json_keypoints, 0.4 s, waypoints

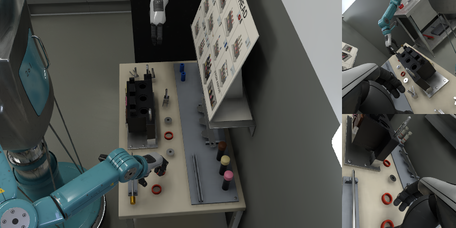R 459 -253 58, 3 -3 -100, 75 66 0, 43, tips 15 17 124, 23 75 125, 6 75 125. L 509 226 217, 0 0 -100, 0 100 0, 36, tips 15 -21 124, 24 -72 126, 7 -72 125. Base. Camera 447 -846 1075, 7 64 -77, 100 -9 2
{"right": {"points": [455.2, -248.9, 178.1, 435.8, -273.7, 58.1, 482.9, -232.4, 58.3], "thumb": [15.4, 17.5, 124.4], "index": [23.4, 75.4, 125.4], "middle": [6.1, 74.8, 125.2]}, "left": {"points": [509.4, 226.2, 336.6, 509.5, 254.2, 216.6, 509.2, 198.4, 216.6], "thumb": [15.3, -21.4, 124.0], "index": [23.9, -72.3, 125.5], "middle": [6.6, -72.2, 125.2]}, "base": [0.0, 0.0, 0.000]}

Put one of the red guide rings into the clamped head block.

{"right": {"points": [473.0, -265.9, 173.4, 448.9, -285.9, 53.5, 497.8, -248.2, 53.3], "thumb": [15.0, 17.7, 124.6], "index": [23.5, 74.8, 125.6], "middle": [6.0, 75.8, 125.2]}, "left": {"points": [509.2, 226.4, 336.5, 509.3, 254.3, 216.6, 509.1, 198.7, 216.5], "thumb": [15.4, -21.8, 124.3], "index": [23.8, -72.4, 125.5], "middle": [6.7, -72.4, 125.3]}, "base": [-0.2, 0.0, 0.000]}
